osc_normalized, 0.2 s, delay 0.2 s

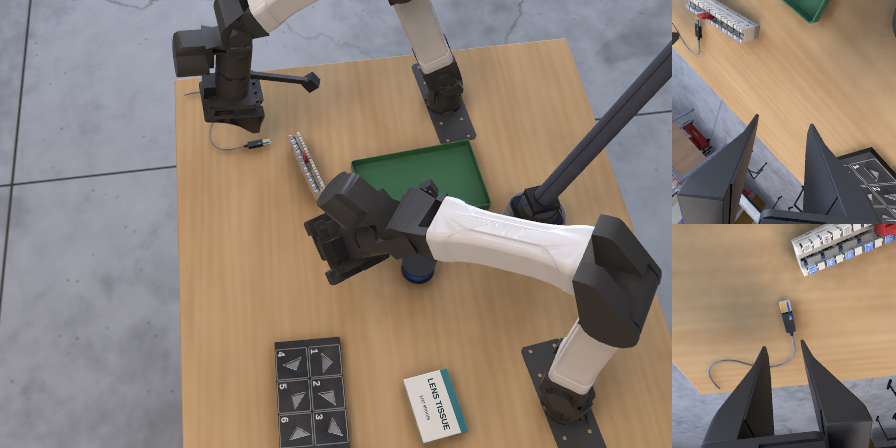R 418 -298 63, 18 1 -98, 3 100 1, 32. L 318 -1 128, 37 -43 -82, -19 83 -52, 48. Camera 455 545 1169, -10 -48 -87, -97 24 -2

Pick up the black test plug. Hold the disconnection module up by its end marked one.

[0.000, 0.000, 0.000, 0.000, 0.000, 0.000, 0.13, 0.006, -0.124, -0.018, 0.066, -0.061, -0.198, -0.28]
